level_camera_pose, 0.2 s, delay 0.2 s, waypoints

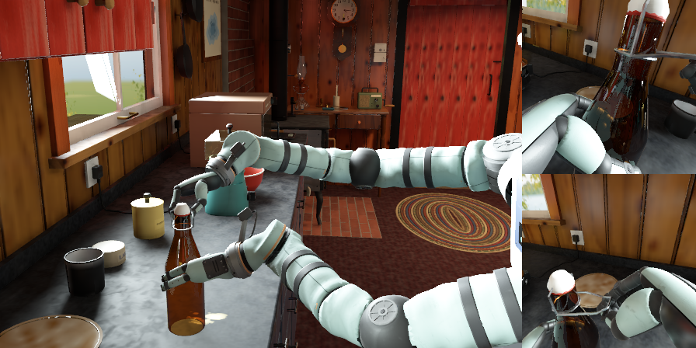R -144 343 964, -4 69 -72, -100 0 6, 0, tips 13 42 98, 18 45 103, 4 45 101. L -147 438 917, -54 54 64, 76 0 65, 61, tips 14 -1 104, 18 -74 105, 4 -75 105. Camera 543, 0 25 97, 100 0 0
R464586491496569428400500506000t500500500i500500500m500500500 L463610479446554564576500565061t500500500i500500500m500500500

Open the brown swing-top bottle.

R464577494496569428400500505009t500486507i500506503m500506504 L463610479445555563575500566046t499455490i498525497m500516498
